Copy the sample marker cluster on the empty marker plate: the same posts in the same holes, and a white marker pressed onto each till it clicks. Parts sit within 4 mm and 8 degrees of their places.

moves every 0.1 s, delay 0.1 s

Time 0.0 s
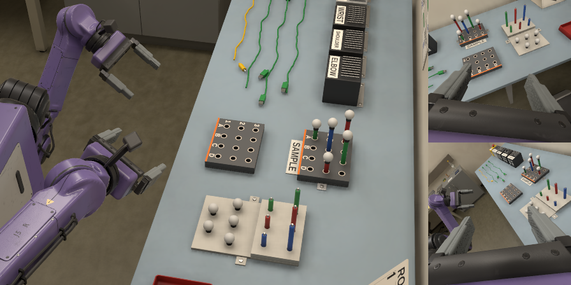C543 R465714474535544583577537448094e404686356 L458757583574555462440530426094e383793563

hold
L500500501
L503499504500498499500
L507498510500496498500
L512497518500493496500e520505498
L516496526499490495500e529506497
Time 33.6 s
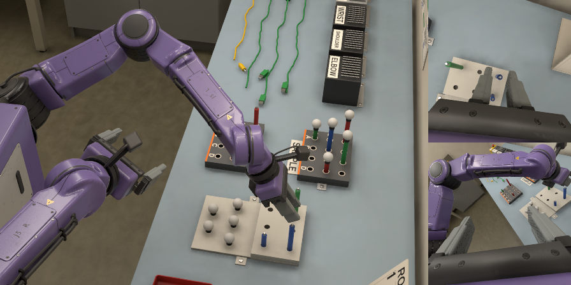C543 R465714474535544583577537448094e404686356 L542783494550587494487500401028e461706555

hold
L500501501500501500500
hold
hold
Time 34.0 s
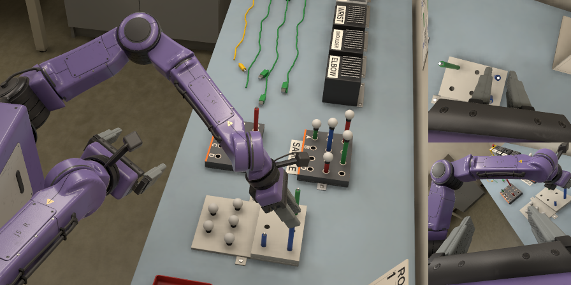C543 R465714474535544583577537448094e404686356 L542783494549587493486500401028e461706555

hold
L500515500
L500529500e506514497
L500536500
L500529500
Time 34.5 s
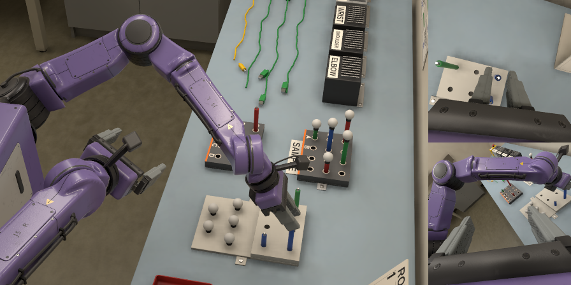C543 R465714474535544583577537448094e404686356 L542791494549587493486500401028e463710554

L500517500
hold
hold
hold
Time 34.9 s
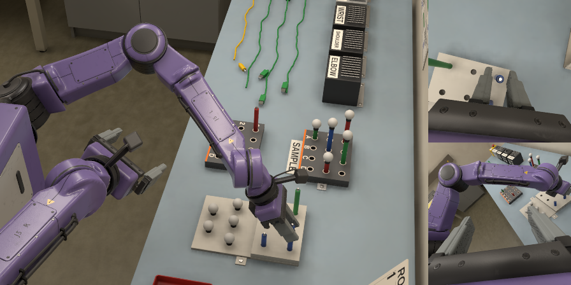C543 R465714474535544583577537448094e404686356 L542795494549587493486500401028e464712553

hold
L500500501500500500472
hold
hold
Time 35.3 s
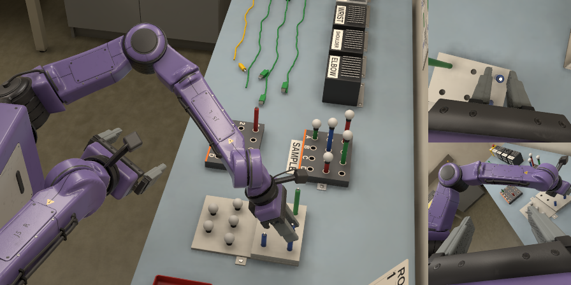C543 R465714474535544583577537448094e404686356 L542795494549587493486500401011e463712553

L500499500
L500497500
L500488500
L499477502
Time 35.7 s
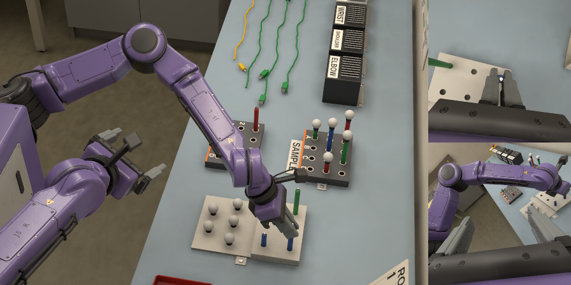C543 R465714474535544583577537448094e404686356 L543793494550587493486500401011e463711553

L496471514500498500500
L492473529500496500500e484489527
L487481546500494500500
L484489556500493500500
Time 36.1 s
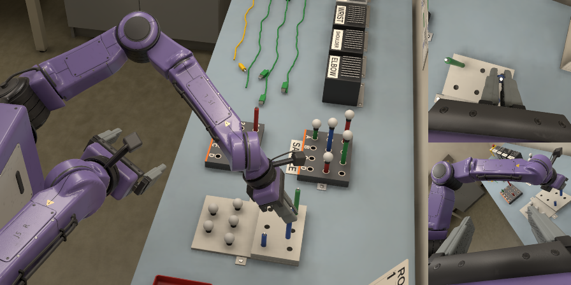C543 R465714474535544583577537448094e404686356 L540785505550586496491500400011e458707561

L482496562500492500500
L482499563500491501500e469505542
L482500563500490501500e468510540
L482500563501489501500e466512538
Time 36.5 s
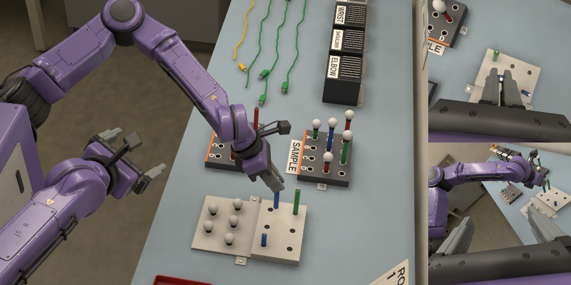C543 R465714474535544583577537448094e404686356 L534784527550586501502500400011e448708576

L481501563501488500500e465516536
L481501563501488500500
L481501563500489500500
L482500563500489501500
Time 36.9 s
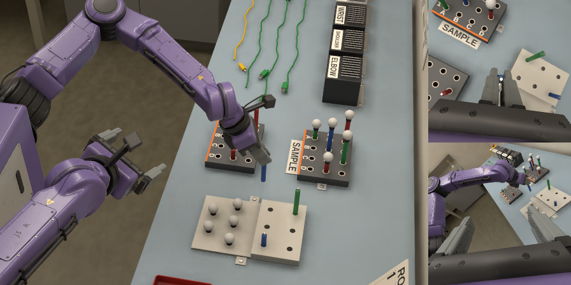C543 R465714475535544583577537448094e404686356 L528784546550586507514500401011e435714589

L482501564501489501500
L482501563501489501500
L481501563501490500500
L481502562501491500500
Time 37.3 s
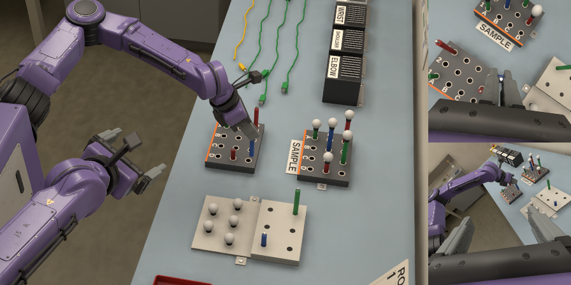C543 R465714474535544583577537448094e404686356 L522784568548586513526500403011e421726597

L483504559501492500500
L485507552501494500500
L490513536501496500500
L494516520
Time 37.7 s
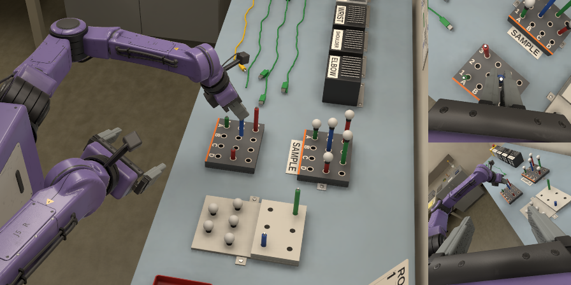C543 R465714475535544583577537448094e404686356 L517786586548586517533500406011e410740600

L498513507
L499507502500499500500
hold
hold
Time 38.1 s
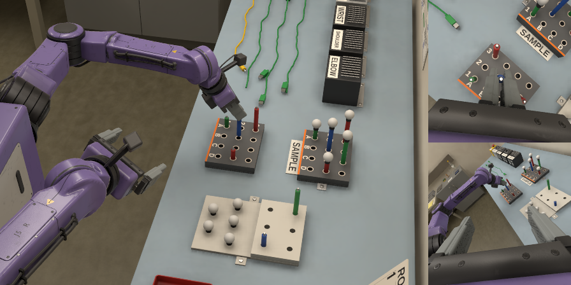C543 R465714475535544583577537448094e404686356 L517789588547586518534500406011e409741600

hold
L500502499
L500506499
L500509499
L499512500
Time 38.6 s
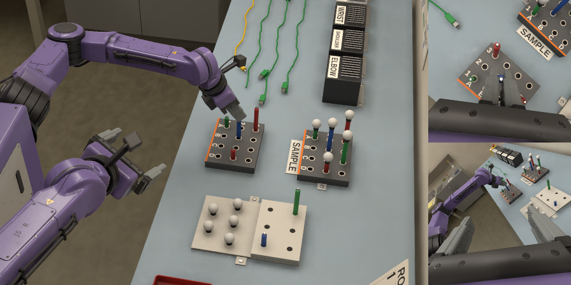C543 R465714474535544583577537448094e404686356 L517791588547586518534500406011e410741600

L499514500
L499516500
L500511500
hold
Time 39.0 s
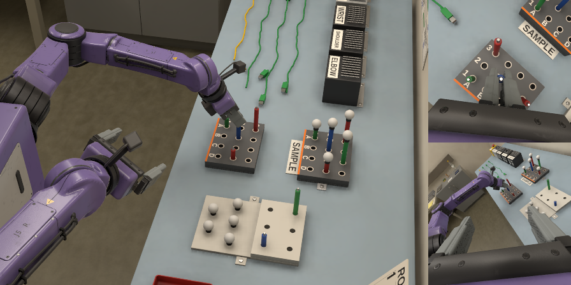C543 R465714475535544583577537448094e404686356 L517796588548586518534500406011e410740600

hold
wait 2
L500501500500500501517
hold
hold
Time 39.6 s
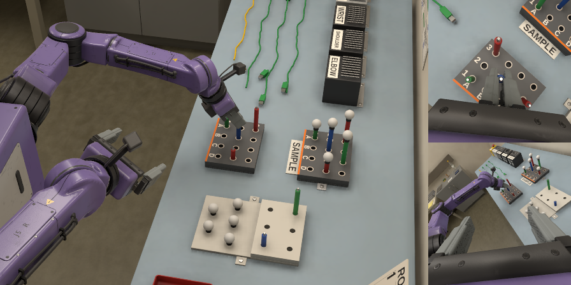C543 R465714475535544583577537448094e404686356 L517796588547586518534501406028e410740600

hold
L500493499
L500481499
L502467496500501500500
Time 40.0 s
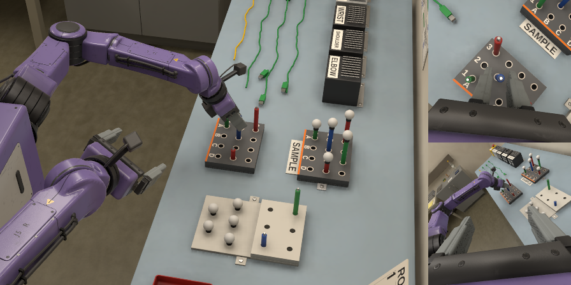C543 R465714475535544583577537448094e404686356 L517794588547587518534501406028e410740600

L505457489500502500500
L512458476500504500500
L520468460500506500500
L526480447500508500500
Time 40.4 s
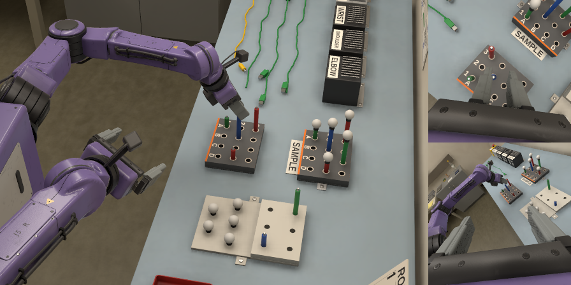C543 R464714475535544583577537448094e404686356 L520780581548586516530501405028e414734599

L529490441500509500500
L530496439500509500500
L530499438499510500500e545459473
L529500438499510500500e543468470
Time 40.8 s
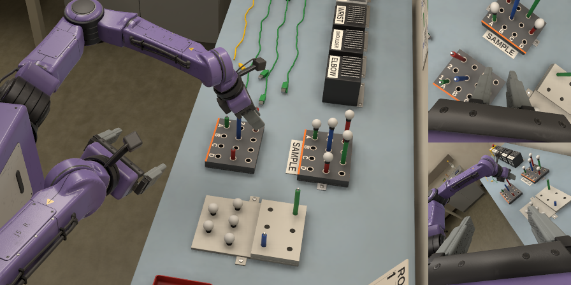C543 R465714475535544583577537448094e404686356 L530778560549587511520501402028e430716592

L530500438499511499500
L530501438499510499500
L530502438499510499500
L528503440499509500500
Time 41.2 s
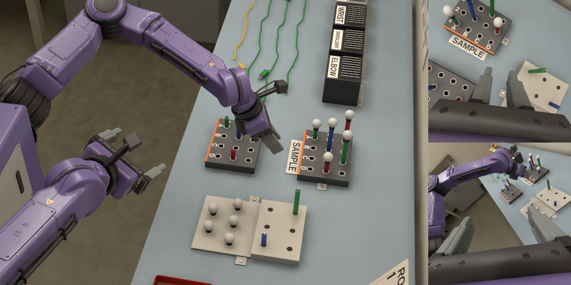C543 R465714475535544583577537448094e404686356 L540778538550587505508501400028e445708579

L527504445500507499500e534497461
L521509457500505499500
L513515473
L506515489499502500500
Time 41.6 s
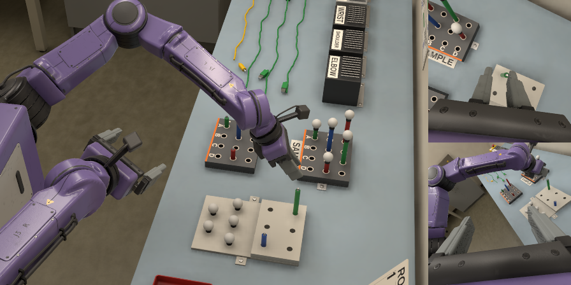C543 R465714474535544583577537448094e404686356 L548780522550586502501501400028e455707567

L502510498
L500504501
hold
hold
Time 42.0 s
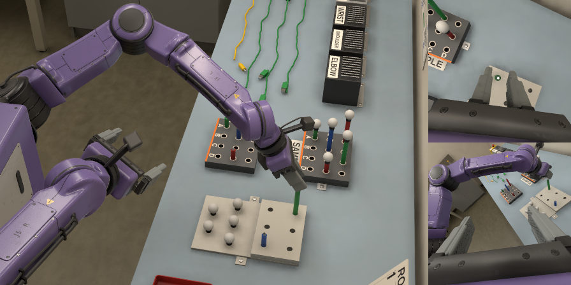C543 R465714475535544583577537448094e404686356 L548783521550587500500500400028e456708566

hold
L500515500
L500530500
L500536501
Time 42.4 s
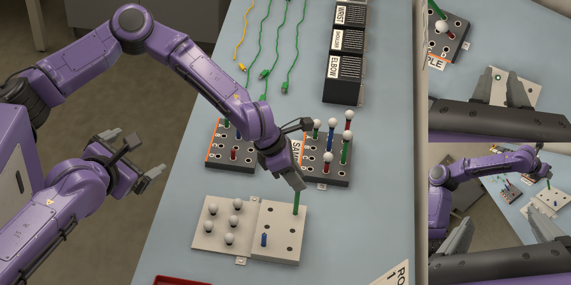C543 R464714474535544583577537448094e404686356 L548786521550587500500500400028e457709565

L500528500
L500516500
hold
hold
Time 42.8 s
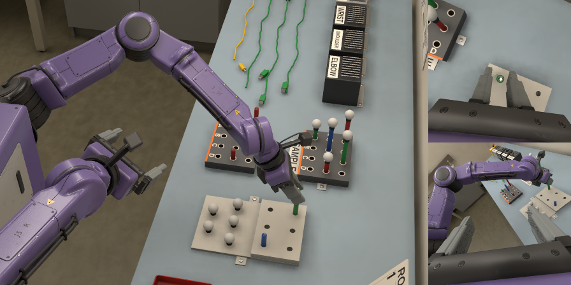C543 R465714474535544583577537448094e404686356 L548795521550587500500500400028e458712564

hold
hold
L500500500500500500472
hold
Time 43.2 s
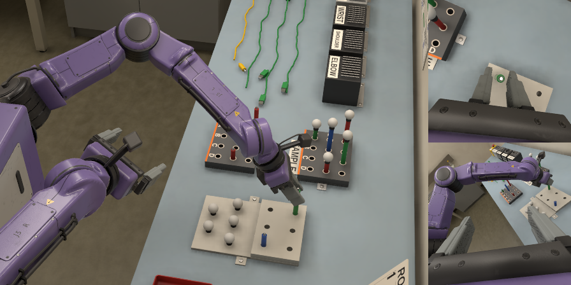C543 R465714474535544583577537448094e404686356 L548796521550587500500500400011e458712564

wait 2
L500498500
L500488500
L499477502e494494507
L494471512500498499500
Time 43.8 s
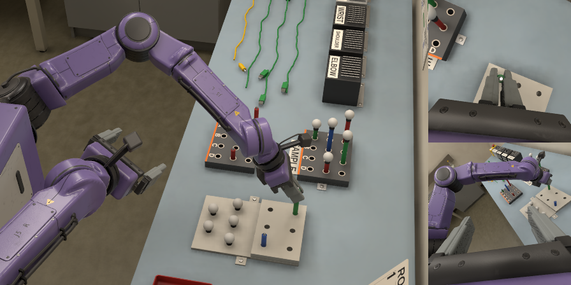C543 R465714475535544583577537448094e404686356 L548794521550586500500500400011e457711565

L488473525500496500500
L482480541500494500500
L478488551500493501500
L475495556500492500500e466507538
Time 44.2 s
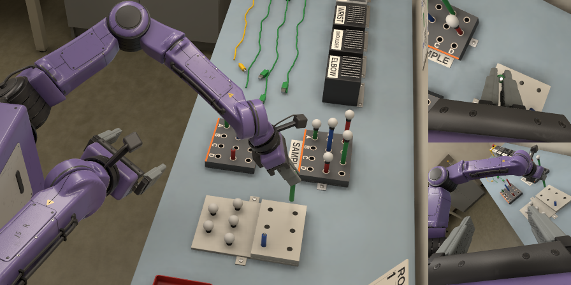C543 R465714474535544583577537448094e404686356 L544785530551586503505500400011e449708575

L474499557500491500500e464512537
L474500557501490500500e463516535
L474500557501490501500e464519531
L474501557500490501500
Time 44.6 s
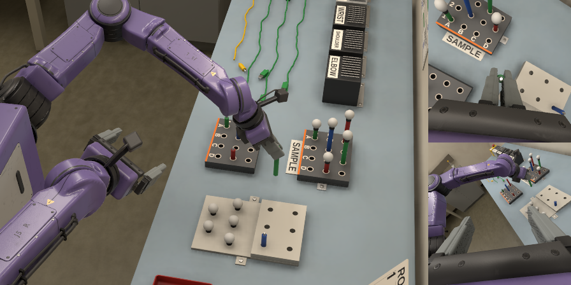C543 R465714475535544583577537448094e404686356 L534784553550586509517500401011e436713588

L474503557500491501500
L476505553500492500500
L479508547501493500500
L485513532
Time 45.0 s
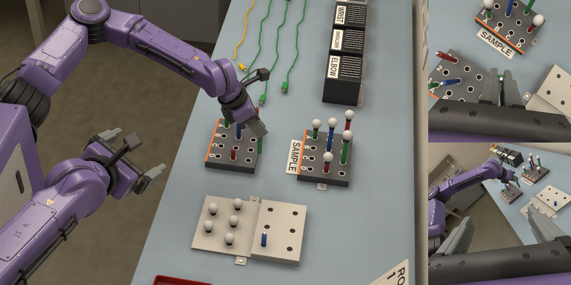C543 R465714475535544583577537448094e404686356 L526785572549586513526500404011e423724597

L492516517
L497513506
hold
hold
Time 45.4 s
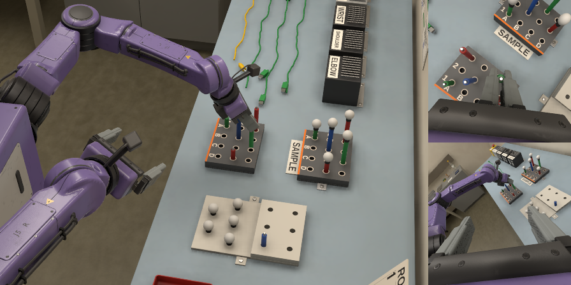C543 R465714474535544583577537448094e404686356 L524789576549586515528501404011e420728598

hold
L500503500
L500506499
L500510499
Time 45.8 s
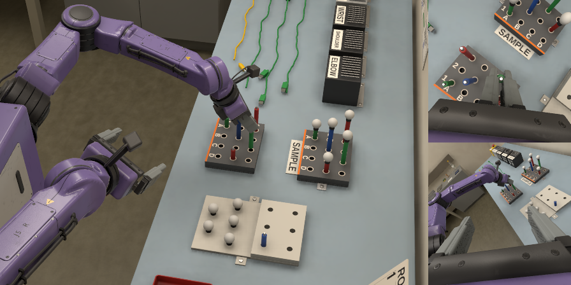C543 R465714475535544583577537448094e404686356 L524790576549586515528501404011e420727598

L500511499
L499514500
L499515500
L499512500
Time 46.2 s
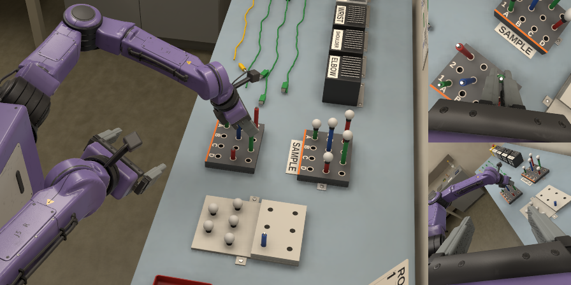C543 R465714475535544583577537448094e404686356 L524795576549586515528501404011e421727597

hold
hold
L500501500
hold
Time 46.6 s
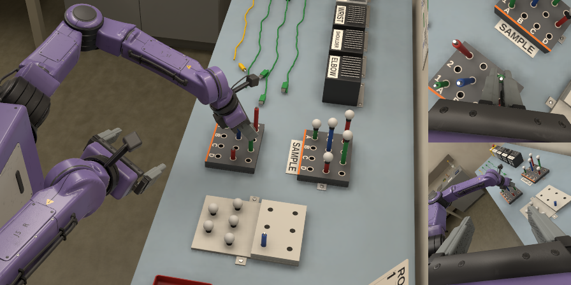C543 R465714474535544583577537448094e404686356 L524796576549586515528501404011e422727597

L500501500500500501525
hold
hold
hold
